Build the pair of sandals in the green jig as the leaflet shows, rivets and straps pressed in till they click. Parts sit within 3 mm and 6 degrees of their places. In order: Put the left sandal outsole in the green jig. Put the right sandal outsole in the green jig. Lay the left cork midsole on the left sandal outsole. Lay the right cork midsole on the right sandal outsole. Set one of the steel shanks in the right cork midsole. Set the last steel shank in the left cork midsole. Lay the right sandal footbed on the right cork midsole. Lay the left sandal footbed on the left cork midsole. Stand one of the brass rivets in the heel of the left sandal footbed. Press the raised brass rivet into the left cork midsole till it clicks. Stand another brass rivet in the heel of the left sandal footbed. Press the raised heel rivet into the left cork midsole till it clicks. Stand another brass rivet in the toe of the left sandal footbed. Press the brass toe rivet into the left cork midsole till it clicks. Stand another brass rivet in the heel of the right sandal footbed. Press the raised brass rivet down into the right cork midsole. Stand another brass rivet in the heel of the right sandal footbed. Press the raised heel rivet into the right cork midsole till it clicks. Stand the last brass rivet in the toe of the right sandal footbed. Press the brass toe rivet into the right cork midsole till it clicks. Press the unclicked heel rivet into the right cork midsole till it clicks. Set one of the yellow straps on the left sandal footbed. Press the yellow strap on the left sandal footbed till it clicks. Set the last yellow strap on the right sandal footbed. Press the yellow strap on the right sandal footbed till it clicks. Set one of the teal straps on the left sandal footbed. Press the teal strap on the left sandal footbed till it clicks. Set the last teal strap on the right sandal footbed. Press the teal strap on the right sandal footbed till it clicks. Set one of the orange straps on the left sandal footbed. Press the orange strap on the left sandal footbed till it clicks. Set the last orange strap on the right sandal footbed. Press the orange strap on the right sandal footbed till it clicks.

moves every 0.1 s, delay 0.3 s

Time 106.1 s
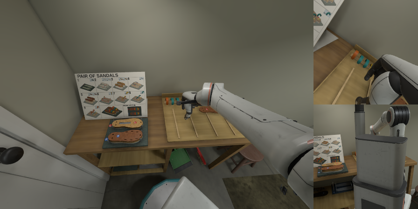C546 R549630357500600500496500600036t522527677i522606678m509561605r486557594l470556585e552534225 E543546

R550500518
R549500518
R546499517501501500500
R542501515
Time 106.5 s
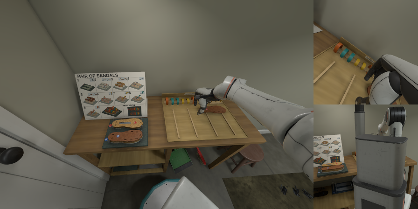C546 R571630366500600499496501600036t522527677i522606678m509561605r486557594l470556585e554534236 E543546

R536504512
R526508508
R514511504
R505510501
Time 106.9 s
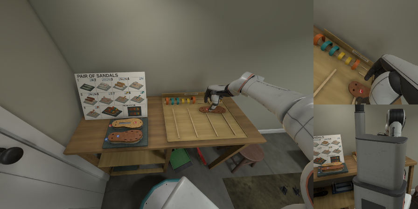C546 R592631374499600499497501600036t522527677i522606678m509561605r486557594l470556585e561537250 E543546

R501504500
hold
hold
hold
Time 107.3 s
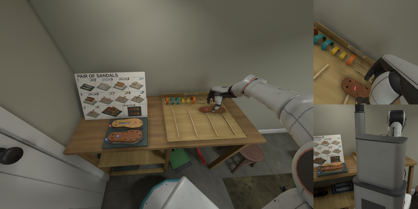C546 R596635376500600499497501600036t522527677i522606678m509561605r486557594l470556585e563539253 E543546

hold
hold
R499499498
hold
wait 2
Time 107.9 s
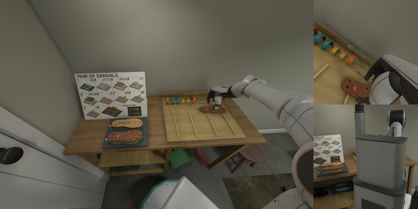C546 R596635376500600500497500600036t522527677i522606678m509561605r486557594l470556585e563539253 E543546

R500504498500499500500
R499510499
R499514499
R499513499
R500511499
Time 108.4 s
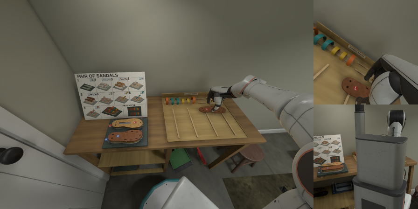C546 R595637376500600500496500600036t522527677i522606678m509561605r486557594l470556585e564539253 E543546

R500508499
hold
hold
hold
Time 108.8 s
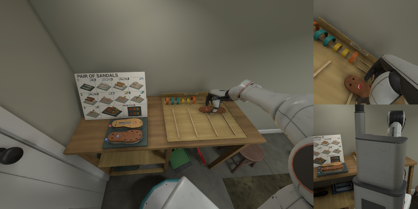C546 R595642376500600500496500600036t522527677i522606678m509561605r486557594l470556585e564539254 E543546

Rt500506500i500495500
Rt500512500i500490500
Rt500513500i500489500
Rt500503500i500496500
Rt500509498i501492498m500500498r500500498l500500498
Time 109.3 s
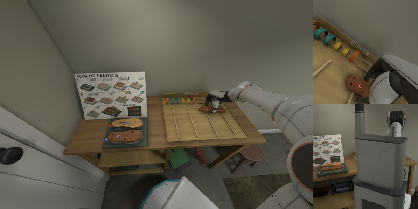C546 R595643376500600499496501600033t522528677i522604678m509561605r486557594l470556585e564539255 E543546

Rt501518495i502482495m500500496r500500496l500500496
R500500499t502526493i503476493m500500495r500500496l501500496
Ri503477494m500500495r500500496l501501496
R500495499t502527493i503476494m500500495r500500496l501501496
R500487499m500500496r500501496
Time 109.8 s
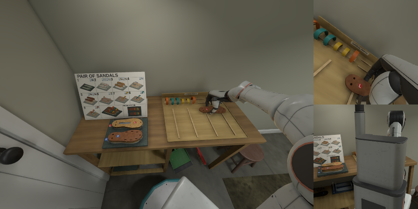C546 R595643376500600499496501600028t521531677i522600678m509561603r486557592l470556583e564539255 E543546

R499477499m500500496r500501496l500501497
R496469498t502526494m500500496r500501496l500501497
R486470496500499500500m500500496r500501496l500501497
R469477492m500500496r499501496l500501497
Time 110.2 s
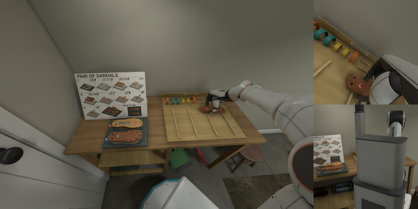C546 R595641376500600500496500600027t522532676i522600678m509562597r486557587l470557578e564539254 E543546

R456488489
R450494488m500502497r499502498l500501498
R448498488
R447499488
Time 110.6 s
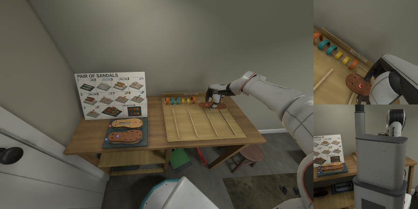C546 R588630374500600500496500600027t522532677i522600678m509562592r486558582l469558574e560537248 E543546

R447499487500499501500r500502499
R448499487
R449499488
R448499488
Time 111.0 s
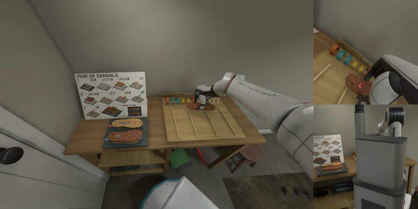C546 R566628369501600500496500600028t522532677i522600678m509563589r485560580l469560573e554535239 E543546

R448499487
R447499487500499501500
R448499488
R449499488499499501500
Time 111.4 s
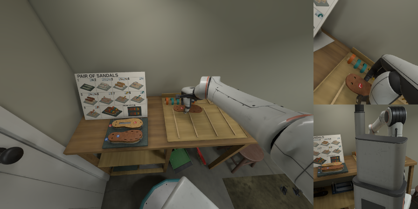C546 R540628363501600500495500600028t522532677i522600678m509564589r486561579l469560572e552534231 E543546

R449499488
R449499488
R447500487
R449500488500499501500
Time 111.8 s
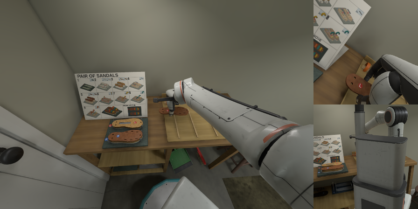C546 R520628358501600500494500600028t522532677i522600678m509564589r486561579l469560572e551534230 E543546

R449500488
R449499488
R448499488499499502500
R449499488
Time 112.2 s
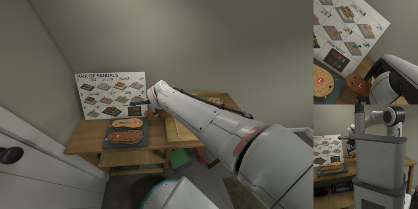C546 R497628353501600500494500600028t522532677i522600678m509564589r486561579l469560572e549534232 E543546

R451500488
R452500489
R457502490500499501500
R464505491
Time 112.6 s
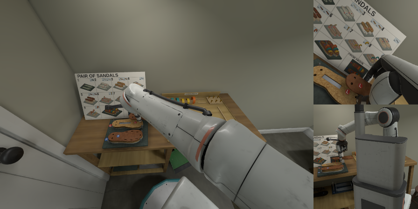C546 R475628348501600500493500600028t522532677i522600678m509564589r486561579l469560572e543535237 E543546

R474509493
R485512497
R495511499
hold
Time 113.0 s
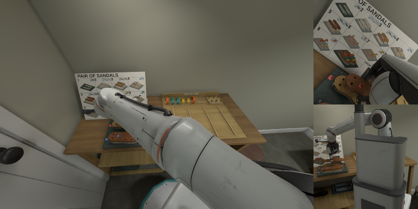C546 R456630344501600500493500600028t522532677i522600678m509564589r486561579l469560572e535537242 E543546

hold
hold
hold
hold
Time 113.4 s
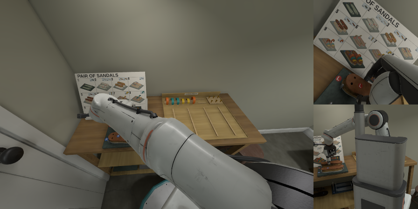C546 R451634343500600500492500600028t522532677i522600678m509564589r486561579l469560572e533538244 E543546

R502500500
hold
hold
hold
R499501499501500498500
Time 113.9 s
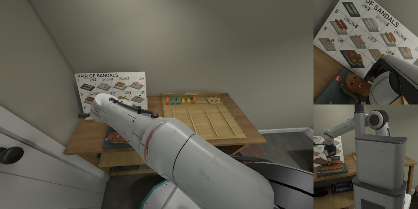C546 R452634343500600500492500600028t522532677i522600678m509564589r486561579l469560572e533538244 E543546

R497503498502500497500
R498506498501500497500
R500507499
hold
hold
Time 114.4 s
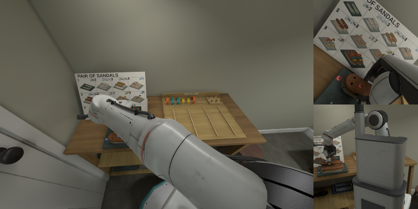C546 R451635343502600501492499600028t522532677i522600678m509564589r486561579l469560572e532538244 E543546

hold
hold
Rt500520496i502481496
Rt500507499i501494499
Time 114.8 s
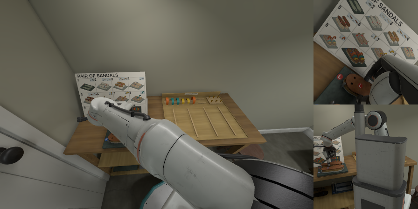C546 R451637342504600501492499600028t522532677i522600678m509564589r486561579l469560572e530539245 E543546

Rt500499500i500501500
Ri500501500
Rt500498500i500501500
Rt500498500i500502500
Rt500494500i500505500m500499502r500499502l500499502
Ri500505500m500499508r500500505l500500504
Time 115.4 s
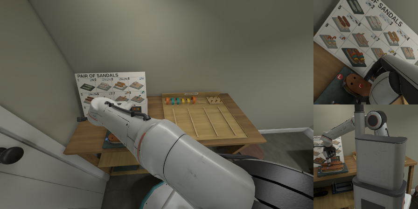C546 R451637342504600501492499600031t521530677i521602678m509564589r486561579l469560572e531539245 E543546

Rt500497500i500503500m500499508r500499506l500498505
R501500500m500500509r500495506l501497508
R501499500m500500508r500496506
R501491499m500500507r500500505l501500504
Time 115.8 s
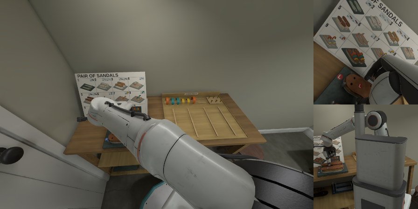C546 R451637342504600501492499600038t521525677i521607678m509562594r486561583l468559575e531539245 E543546

R501483499r500501505l501500502
R501479499m500500502r500500503l501500502
R501480500r500500503
R500487500r500500502l500499502
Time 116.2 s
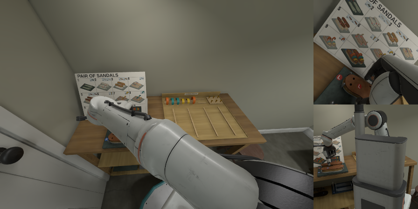C546 R451634342504600501492499600038t521525677i521607678m509562604r486558590l469557582e531538245 E543546

Rm500500501r500500501
hold
Rl501500500
hold
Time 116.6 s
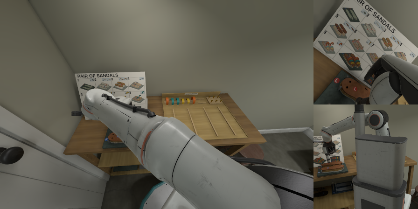C546 R451628342504600501492499600038t521525677i521607678m509562605r486558594l469556584e532538244 E543546

Rt500496501i501506502m500500506
Rt500483502i501520502m499502527
Rt500470501i506531501m497530559
Rt500467498i509529498m499576563
Rt500475496i509520497m501575542
Ri507510497m503551514
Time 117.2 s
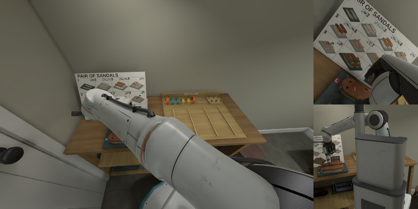C546 R451628342504600501492499600055t521515678i522621680m508561623r486557594l470555585e532538244 E543546

Rm502524501
hold
Rm500507499
hold
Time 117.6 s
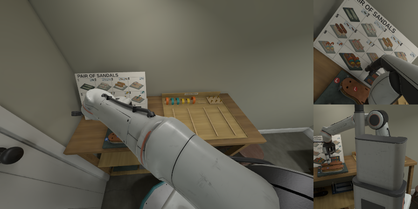C546 R451628342504600501492499600136t521485675i533645678m509642679r486557594l470555585e532538244 E543546

Rt500503501i500502499
R505497500t500512502i500497500m500494500
R511493500t500517502i500492500m500489500
R520492500501499500500t500515501i501494499m500488500
R529495500501497500500t500510500m500488500
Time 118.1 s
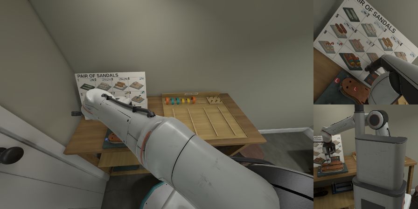C546 R451628342504600501492499600136t521484675i533644679m509649678r486557594l470555585e532538244 E543546

R538498501500495499500t500510499i500495498m500488500
R545499501500494499500t500511499i500491499m500488500
R550499501501494499500t500511500i500490500m500488500
R553499501501493498500t500512500i500488500m500488500
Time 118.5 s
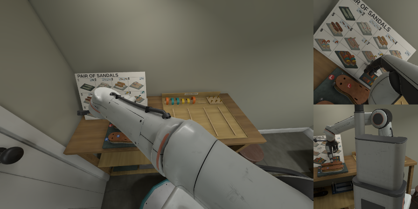C546 R459626343504600502490498599111t521503677i534634679m509636678r486557594l470555585e538536240 E543546

R553499501501491497500t500511500i500487500m500488500
R554499502501491497500t500509500i500489500m500488500
R553499502502491498500t500509500i500488500m500488500
R552499502502490497500t500508500i500488500m500488500
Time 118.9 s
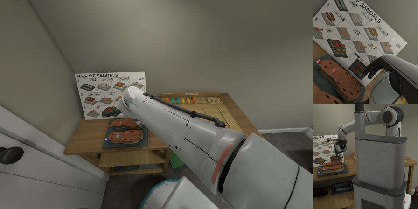C546 R479626344505600503480498598084t521516677i534623678m509620678r486557594l470555585e549534231 E543546

R551499503501489497500t500508500i500488500m500488500
R548499505501490497500t500509500i500488500m500488500
R547499506501490497500t500509500i500488500m500488500
R545500507501490496500t500509500i500488500m500488500
